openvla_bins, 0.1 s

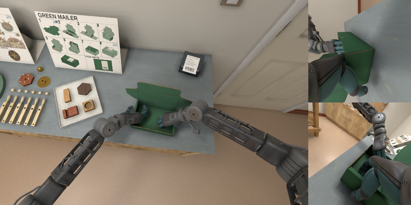R 75 125 790, 1 42 91, -100 -2 2, 53, tips 16 8 124, 21 78 125, 4 76 124, -12 74 122. L -90 34 808, 10 -56 82, -97 -25 -5, 51, tips 17 -14 124, 21 -78 125, 4 -82 125, -13 -81 122. Base. Head 0 69. Camera 1618, 0 -36 -93

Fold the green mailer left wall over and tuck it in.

128 128 128 128 128 128 138 128 128 128 128 128 128 128 128 128 128 128 128 128 128 128 128 128 128 135 128 128 128 128 128 128 128 128 128 128 128 128 128 128 128 128 128
